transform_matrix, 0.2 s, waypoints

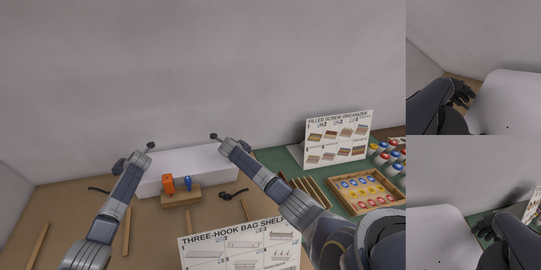R 606 -294 1015, 11 -6 -99, 58 -80 11, 68, tips 16 8 124, 21 90 125, 4 90 125, -13 91 121, -27 91 109. L 605 229 1015, 10 6 -99, -58 -81 -11, 64, tips 13 -12 124, 21 -91 125, 4 -91 125, -12 -91 121, -27 -91 109. Base. Camera 102 -16 1709, 69 -14 -71, -20 -98 0
right matrix: 0.805 0.585 0.105 0.606 0.592 -0.804 -0.059 -0.294 0.050 0.110 -0.993 1.015; gripper: 0.068; thumb: 0.016 0.008 0.124; index: 0.021 0.090 0.125; middle: 0.004 0.090 0.125; ring: -0.013 0.091 0.121; little: -0.027 0.091 0.109
left matrix: 0.810 -0.578 0.100 0.605 -0.585 -0.809 0.060 0.229 0.047 -0.107 -0.993 1.015; gripper: 0.064; thumb: 0.013 -0.012 0.124; index: 0.021 -0.091 0.125; middle: 0.004 -0.091 0.125; ring: -0.012 -0.091 0.121; little: -0.027 -0.091 0.109
base: 0.000 0.000 0.000

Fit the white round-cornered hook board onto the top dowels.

right matrix: 0.806 0.585 0.095 0.601 0.592 -0.802 -0.080 -0.294 0.029 0.121 -0.992 0.987; gripper: 0.079; thumb: 0.011 -0.003 0.123; little: -0.028 0.093 0.108
left matrix: 0.813 -0.575 0.088 0.600 -0.581 -0.810 0.081 0.230 0.024 -0.117 -0.993 0.985; gripper: 0.077; thumb: 0.015 0.002 0.124; index: 0.021 -0.090 0.125; little: -0.028 -0.092 0.108
